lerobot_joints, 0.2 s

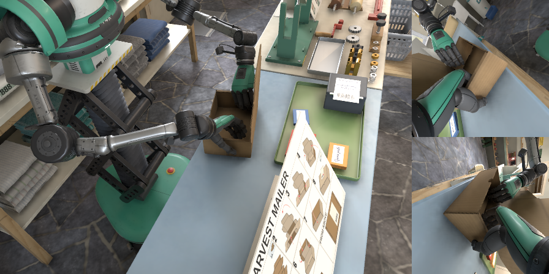R joints 35 37 -43 90 -105 51 91, 539 -97 37, 57 10 -81, -18 98 -1, 45, tips 15 19 124, 21 84 125, 4 75 125, -13 74 122, -27 74 109. L joints 37 33 -41 87 71 -66 -72, 509 108 20, 28 2 -96, 6 100 3, 13, tips 15 -33 125, 21 -61 125, 4 -60 125, -12 -61 121, -27 -64 109. Torso joints 334. Base. Camera 778 -721 784, -32 61 -73, 92 39 -9
{"right_j1.pos": 34.9, "right_j2.pos": 36.7, "right_j3.pos": -43.3, "right_j4.pos": 90.2, "right_j5.pos": -104.7, "right_j6.pos": 50.8, "right_j7.pos": 91.4, "right_grip.pos": 47, "right_thumb_x.pos": 15.1, "right_thumb_y.pos": 19.3, "right_thumb_z.pos": 123.9, "right_index_x.pos": 20.8, "right_index_y.pos": 83.5, "right_index_z.pos": 125.3, "right_middle_x.pos": 3.9, "right_middle_y.pos": 75.5, "right_middle_z.pos": 125.0, "right_ring_x.pos": -12.6, "right_ring_y.pos": 74.2, "right_ring_z.pos": 121.8, "right_little_x.pos": -27.4, "right_little_y.pos": 73.9, "right_little_z.pos": 109.5, "left_j1.pos": 36.8, "left_j2.pos": 32.9, "left_j3.pos": -41.5, "left_j4.pos": 86.7, "left_j5.pos": 71.3, "left_j6.pos": -66.4, "left_j7.pos": -71.7, "left_grip.pos": 13, "left_thumb_x.pos": 14.9, "left_thumb_y.pos": -33.1, "left_thumb_z.pos": 124.7, "left_index_x.pos": 21.2, "left_index_y.pos": -61.1, "left_index_z.pos": 125.2, "left_middle_x.pos": 3.9, "left_middle_y.pos": -60.3, "left_middle_z.pos": 124.9, "left_ring_x.pos": -12.3, "left_ring_y.pos": -61.1, "left_ring_z.pos": 121.2, "left_little_x.pos": -27.2, "left_little_y.pos": -63.7, "left_little_z.pos": 109.0, "t1.pos": 334.1, "forward.pos": 0.0, "left.pos": 0.0, "turn_left.pos": 0.0}

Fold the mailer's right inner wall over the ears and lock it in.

{"right_j1.pos": 40.1, "right_j2.pos": 33.6, "right_j3.pos": -45.7, "right_j4.pos": 84.4, "right_j5.pos": -105.6, "right_j6.pos": 57.8, "right_j7.pos": 95.6, "right_grip.pos": 44, "right_thumb_x.pos": 15.1, "right_thumb_y.pos": 21.5, "right_thumb_z.pos": 123.9, "right_index_x.pos": 20.9, "right_index_y.pos": 83.3, "right_index_z.pos": 125.4, "right_middle_x.pos": 3.9, "right_middle_y.pos": 75.9, "right_middle_z.pos": 125.5, "right_ring_x.pos": -12.6, "right_ring_y.pos": 70.9, "right_ring_z.pos": 121.8, "right_little_x.pos": -27.4, "right_little_y.pos": 73.3, "right_little_z.pos": 109.4, "left_j1.pos": 36.6, "left_j2.pos": 32.7, "left_j3.pos": -41.8, "left_j4.pos": 86.2, "left_j5.pos": 71.0, "left_j6.pos": -66.1, "left_j7.pos": -72.0, "left_grip.pos": 16, "left_thumb_x.pos": 15.0, "left_thumb_y.pos": -33.2, "left_thumb_z.pos": 124.7, "left_index_x.pos": 21.2, "left_index_y.pos": -65.5, "left_index_z.pos": 126.6, "left_middle_x.pos": 4.0, "left_middle_y.pos": -60.4, "left_middle_z.pos": 124.9, "left_ring_x.pos": -12.3, "left_ring_y.pos": -60.3, "left_ring_z.pos": 121.1, "left_little_x.pos": -27.3, "left_little_y.pos": -63.7, "left_little_z.pos": 109.0, "t1.pos": 333.8, "forward.pos": 0.0, "left.pos": 0.0, "turn_left.pos": 0.0}
